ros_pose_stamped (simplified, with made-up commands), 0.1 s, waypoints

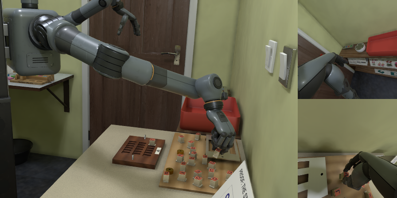R 500 -649 77, -7 18 -98, 0 -98 -18, 2, tips 15 34 123, 25 60 125, 6 45 64, -14 42 57. L 589 148 413, 0 0 -100, -100 0 0, 96, tips 17 13 122, 29 -106 123, 6 -107 125, -18 -107 121. Camera -250 -1318 506, 54 80 -26, 83 -55 5
right_pose: {position: {x: 0.5000, y: -0.6486, z: 0.0774}, orientation: {x: -0.995, y: -0.001, z: 0.033, w: 0.090}}
right_gripper: {position: 0.0021}
right_thumb: {thumb_x: 0.0154, thumb_y: 0.0336, thumb_z: 0.1230}
right_index: {index_x: 0.0247, index_y: 0.0599, index_z: 0.1246}
right_middle: {middle_x: 0.0056, middle_y: 0.0446, middle_z: 0.0636}
right_ring: {ring_x: -0.0135, ring_y: 0.0423, ring_z: 0.0566}
left_pose: {position: {x: 0.5889, y: 0.1479, z: 0.4129}, orientation: {x: 0.707, y: -0.707, z: -0.001, w: 0.001}}
left_gripper: {position: 0.0960}
left_thumb: {thumb_x: 0.0169, thumb_y: 0.0127, thumb_z: 0.1220}
left_index: {index_x: 0.0291, index_y: -0.1060, index_z: 0.1235}
left_middle: {middle_x: 0.0056, middle_y: -0.1069, middle_z: 0.1246}
left_ring: {ring_x: -0.0180, ring_y: -0.1070, ring_z: 0.1210}

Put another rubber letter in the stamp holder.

right_pose: {position: {x: 0.4630, y: -0.6240, z: 0.0891}, orientation: {x: -0.967, y: -0.181, z: 0.031, w: 0.178}}
right_gripper: {position: 0.0006}
right_thumb: {thumb_x: 0.0193, thumb_y: 0.0485, thumb_z: 0.1180}
right_index: {index_x: 0.0237, index_y: 0.0450, index_z: 0.1186}
right_middle: {middle_x: 0.0056, middle_y: 0.0446, middle_z: 0.0635}
right_ring: {ring_x: -0.0134, ring_y: 0.0427, ring_z: 0.0562}
left_pose: {position: {x: 0.5885, y: 0.1477, z: 0.4130}, orientation: {x: 0.707, y: -0.707, z: 0.000, w: 0.001}}
